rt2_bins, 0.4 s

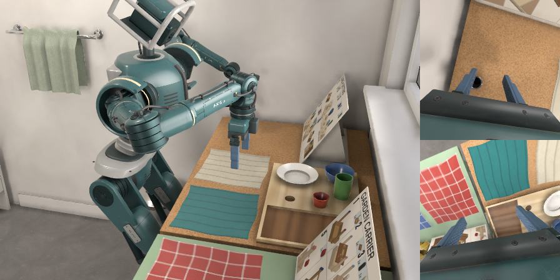R 403 -219 1027, 0 0 -100, 0 100 0, 110. L 273 522 848, 47 3 -88, 7 -100 1, 58. Base. Camera 657 -1284 1616, -28 85 -45, 95 31 0

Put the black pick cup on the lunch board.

0 128 128 128 128 128 128 0 118 143 128 128 128 128 120 128 128 128
